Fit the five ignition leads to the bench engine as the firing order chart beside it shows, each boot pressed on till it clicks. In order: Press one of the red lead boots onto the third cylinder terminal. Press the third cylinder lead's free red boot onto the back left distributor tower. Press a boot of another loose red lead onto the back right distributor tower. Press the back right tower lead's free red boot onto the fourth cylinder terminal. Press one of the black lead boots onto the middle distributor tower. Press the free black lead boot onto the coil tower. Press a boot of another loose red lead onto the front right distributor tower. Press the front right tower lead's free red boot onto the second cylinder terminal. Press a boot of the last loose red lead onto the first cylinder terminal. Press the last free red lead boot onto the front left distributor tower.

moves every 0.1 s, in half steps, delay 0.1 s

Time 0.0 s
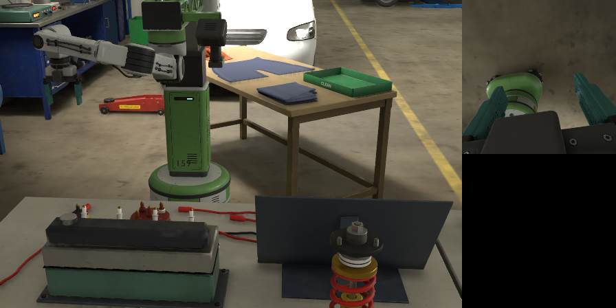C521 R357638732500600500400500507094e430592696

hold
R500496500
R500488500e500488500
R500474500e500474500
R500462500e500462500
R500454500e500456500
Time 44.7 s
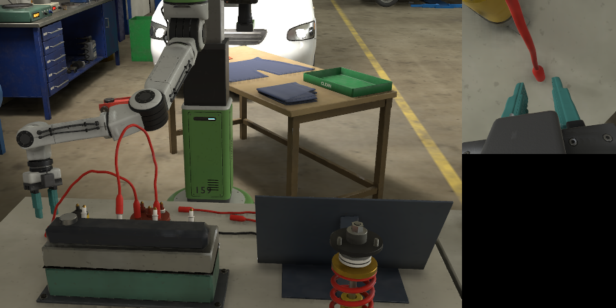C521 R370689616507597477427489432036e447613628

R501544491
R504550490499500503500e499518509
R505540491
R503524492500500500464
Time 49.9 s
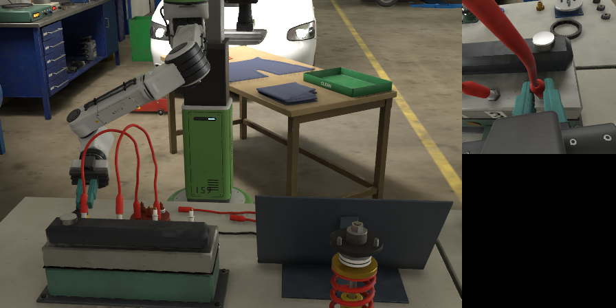C521 R412657569502544410400496495017e476579617

R501500502504500499510
R501498502502500499508
hold
hold
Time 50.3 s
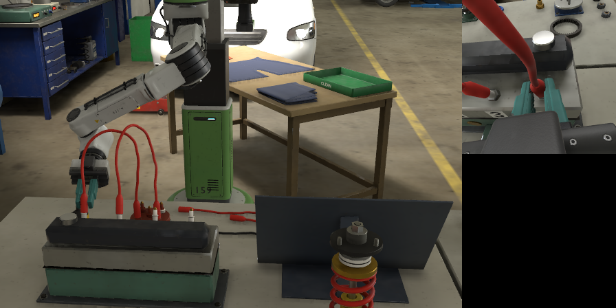C521 R412657569502545411400496496023e476578617

hold
hold
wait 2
R499496509e499492498
R499492520e496492500
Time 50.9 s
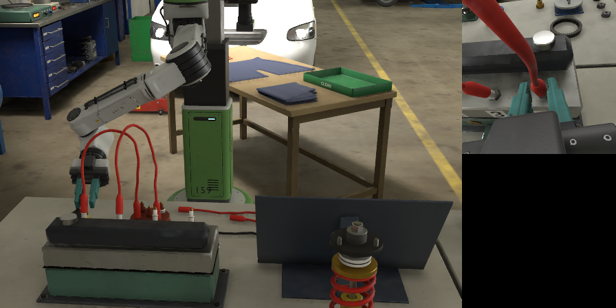C521 R412657569502546411400496496025e476578617

R499488539503502497500e499486498
R499484552505504496500
R500488539503504497500e520512503
Re542550507
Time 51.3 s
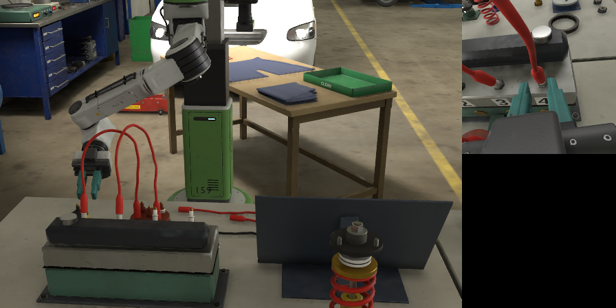C521 R412654577501547412400498498025e476576617

Re546568512
Re545572516
Re540576520
Re538578524
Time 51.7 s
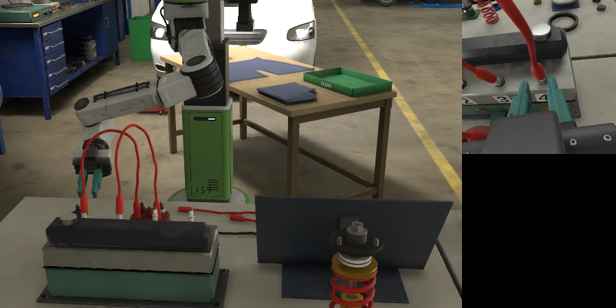C521 R412654578501548412400499498025e485588619

Re532574526
Re528578532
Re523580536
Re517578538
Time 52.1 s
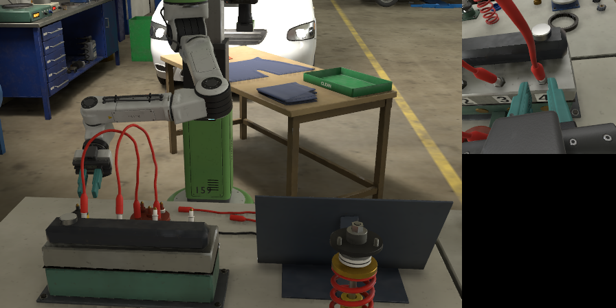C521 R412654578501548412400499498025e492604624

Re514576540
Re509576544
Re504576548
Re499574550
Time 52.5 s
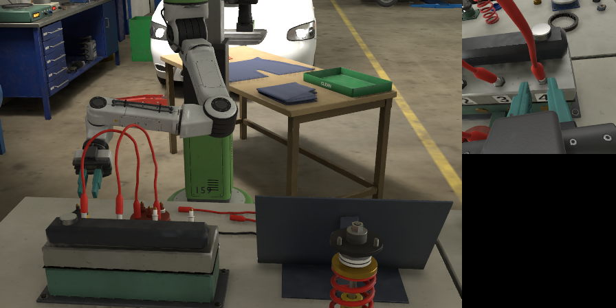C521 R412654578501548412400499498025e495620633

Re493572552
Re487570555
Re483568559
Re477566561
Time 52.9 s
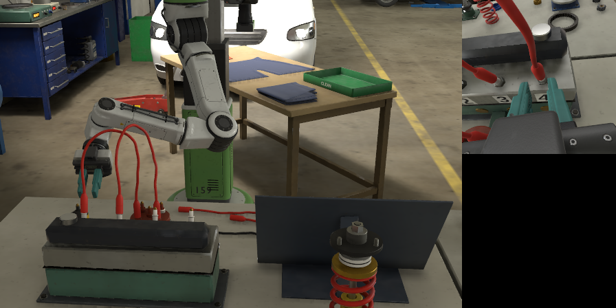C521 R412654578501548412400499498025e494635644

Re471562561
Re466558561
Re462554561
Re459548559
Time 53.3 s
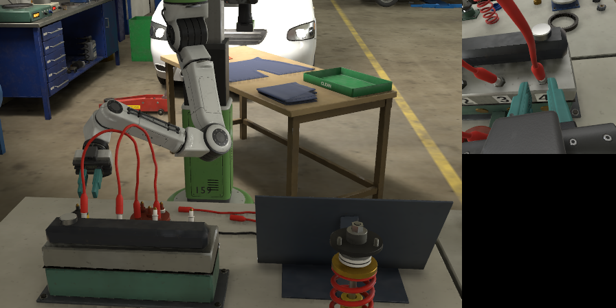C521 R412654578501548412400498498025e489648656

Re457542558
Re454538557
Re454532553
Re455526548
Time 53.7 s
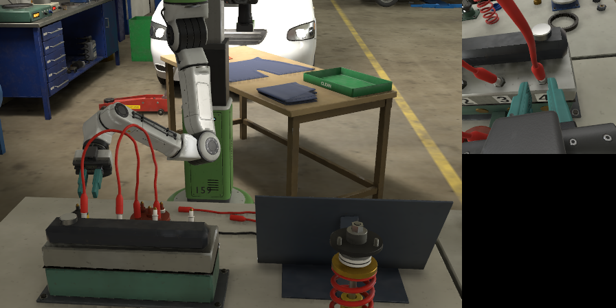C521 R412654578501548412400499498025e480657669

R502498510501502497511e459522549
R510496537509508490500e471522552
R524496559516514481500
R543504565518516475500
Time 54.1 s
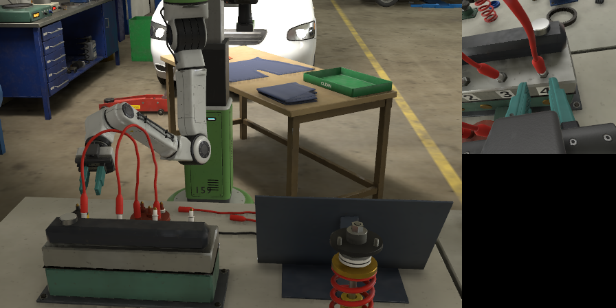C521 R413654583500551414400504502032e472662679

R556516559520518475500
R564522558522520474500
R568522557522520474500
R569522554522520474500
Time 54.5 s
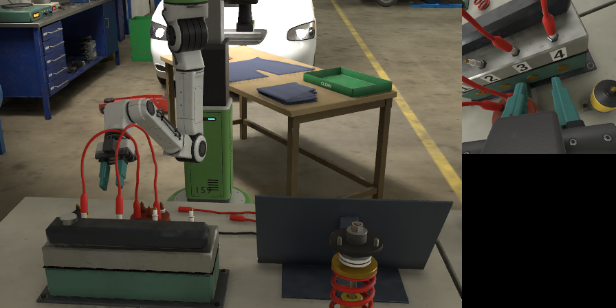C521 R426657595499563422404520517036e468666695

R571524553522518474500
R574524550524518473500
R575524547524520473500
R576524545522520474500
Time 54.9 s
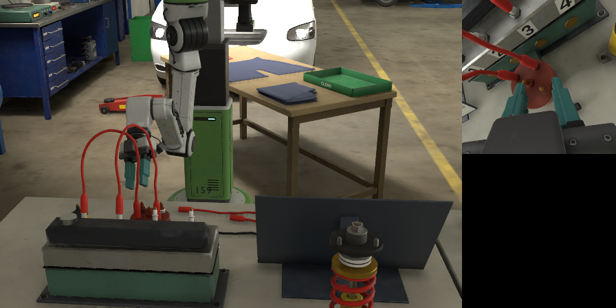C521 R441662606502574433412534535036e459667711

R579524546522518474500
R580524543522518474500
R582524538522520474500
R582524534522520474500
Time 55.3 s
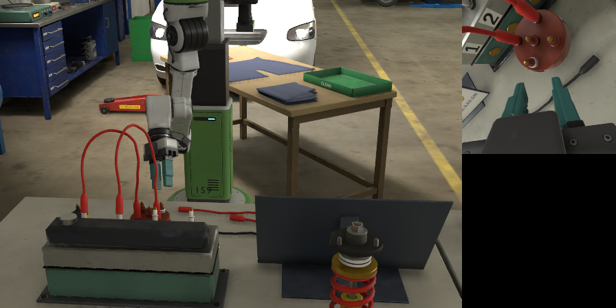C521 R457667615508583445426542552036e456666716

R584524531524518473500
R585524529524518473500
R586524526522520474500
R588524521522520474500e504500494
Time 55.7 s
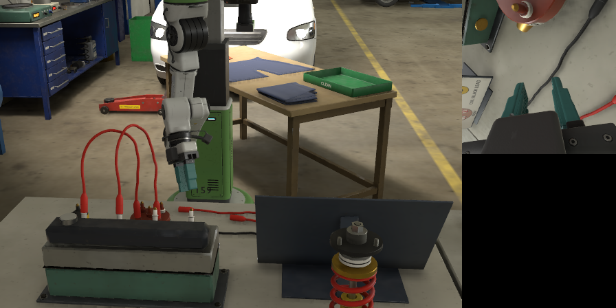C521 R475672621518588457443545569036e457667717

R588522516522518474500
R589522512522518474500
R587524506522520474500
R588522499522520474500
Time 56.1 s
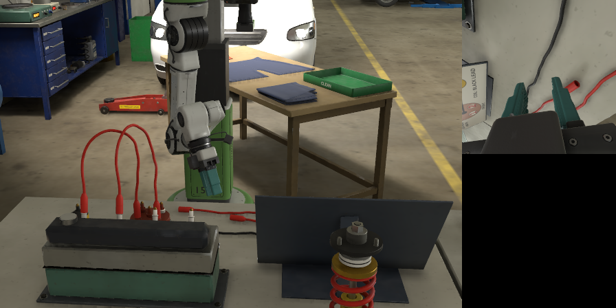C521 R493677624529590467462542582036e460667715

R587522495522520474500
R589522490520520475500
R588522488520520475500
R587520485521518472500
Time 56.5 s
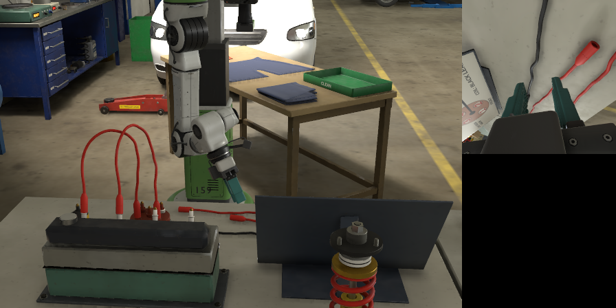C521 R512682623541588476482534592036e465667710

R585520481521518472500
R585520477522520474500
R584520473520520475500
R581520470520520475500
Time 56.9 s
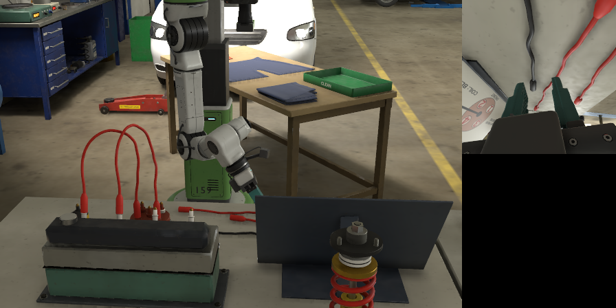C521 R530687618555582483501520598036e471667705

R579520471520520475500
R574520470518518475500
R564520477515514479500
R545518484510510487500
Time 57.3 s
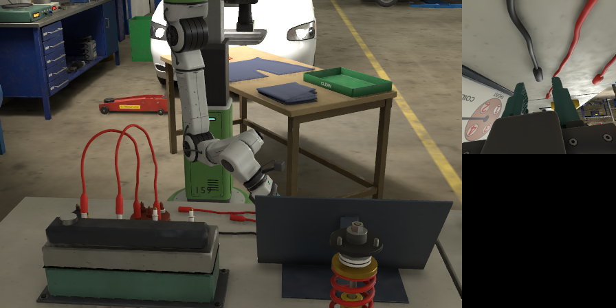C521 R546691612566574486516505599036e476666698

R525514492506506493500
R509506496
R502500499
hold
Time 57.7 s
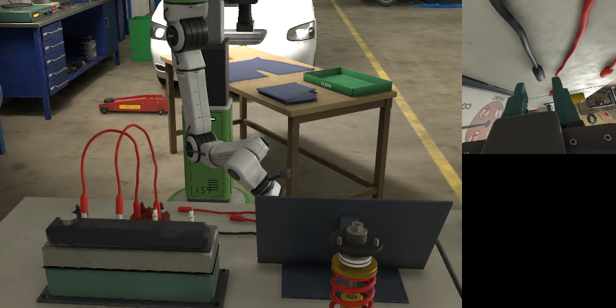C521 R551693610569571486520500598036e478666696

R500500500
hold
R510506498499500496500
R525516497499498492500
R536530494498496490500
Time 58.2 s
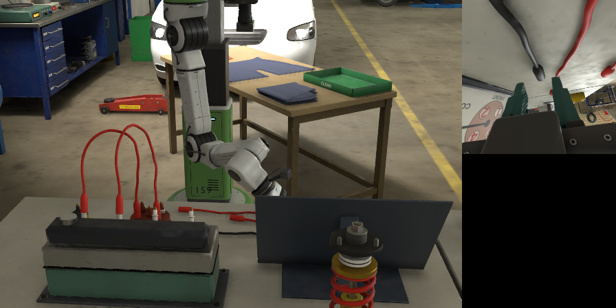C521 R553695610570570486520500598036e478666696

R545536493498496490500
R539534495497498493500
R526522496499500496464
R512512497
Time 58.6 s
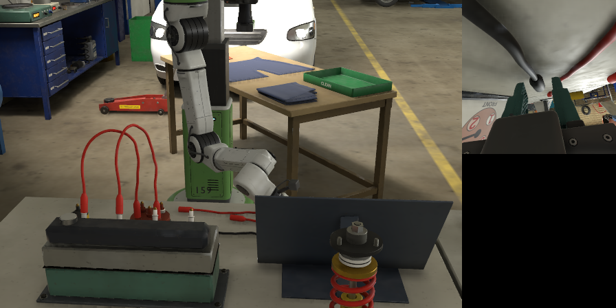C521 R561701609575565487517500598036e481665694

R504506499
hold
R500500500
hold
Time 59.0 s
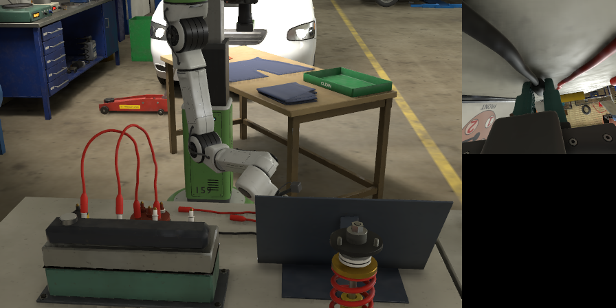C521 R562702609575565487517500598016e481665693

hold
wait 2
R494490500499500503500
R488476503498498505500
R476454505494494513500
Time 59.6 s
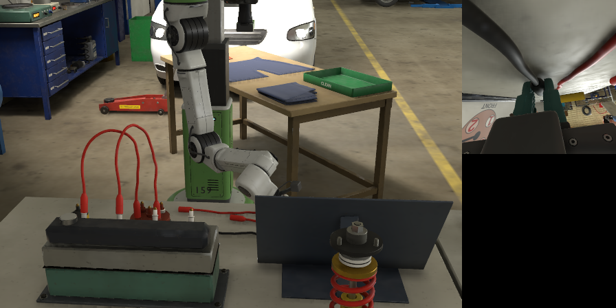C521 R561701609574566486518501598016e481665694

R464440506494490522500
R447438508490486530500
R432446514489484532500
R415464519488484535500
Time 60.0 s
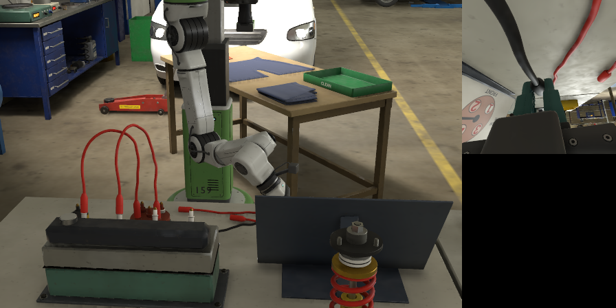C521 R552690610563576487509509599016e481665693

R402480520488484535500
R397490522489482537500
R395492523489482537500
R394492521489484537500
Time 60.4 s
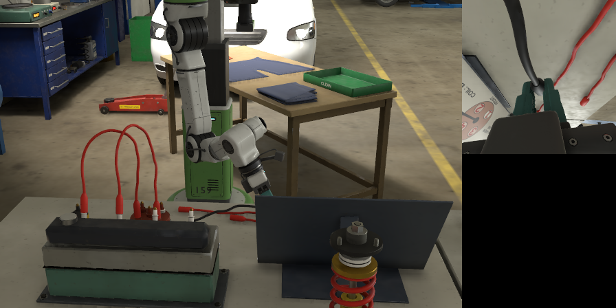C521 R532685615544589487494518598016e479666695

R393490517488484535500
R392490515488484535500
R391488513489484537500
R390486512489484537500
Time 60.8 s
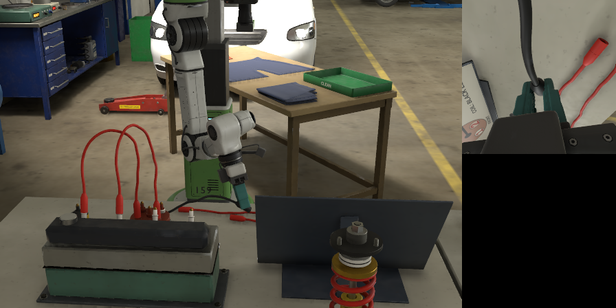C521 R510683618523596482478523595016e475667699

R392484509489484537500
R391482507489484537500
R392480505489484537500
R393478502488484535500
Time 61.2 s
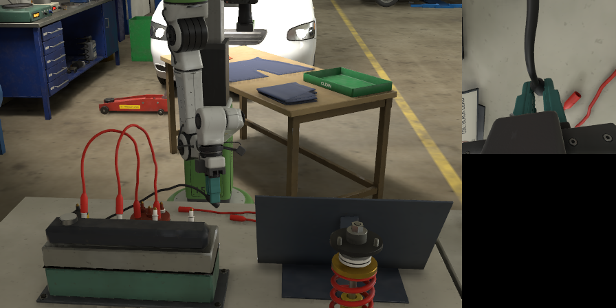C521 R488680620501597476461523589016e471667703

R395476497488484535500
R397474490488484535500
R401470484486484536500
R412464468486484536500
